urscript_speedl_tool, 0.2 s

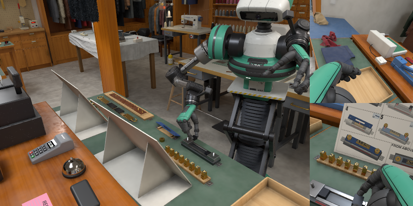R 137 592 926, 27 90 -36, -79 -1 -61, 7, tips 15 30 124, 16 60 126, 6 45 63, -10 42 56, -22 42 51. L 371 273 725, -73 63 -27, -38 -4 92, 96, tips 15 12 123, 21 -106 124, 4 -106 125, -13 -107 122, -28 -104 102. Camera 1499, -2 42 91, 100 5 0

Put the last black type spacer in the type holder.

speedl(in_tool([-0.048, 0.002, 0.051, -0.03, 0.00, 0.03]), a=5) # right
rq_move(255) # right
set_thumb([0.000, 0.000, 0.000]) # right
set_index([0.000, 0.000, 0.000]) # right
set_middle([0.000, 0.000, 0.000]) # right
set_ring([0.000, 0.000, 0.000]) # right
set_little([0.000, 0.000, 0.000]) # right
speedl(in_tool([0.000, 0.000, 0.000, 0.00, 0.00, 0.00]), a=5) # left
rq_move(0) # left
set_thumb([0.000, 0.000, 0.000]) # left
set_index([0.000, 0.000, 0.000]) # left
set_middle([0.000, 0.000, 0.000]) # left
set_ring([0.000, 0.000, 0.000]) # left
set_little([0.000, 0.000, 0.000]) # left
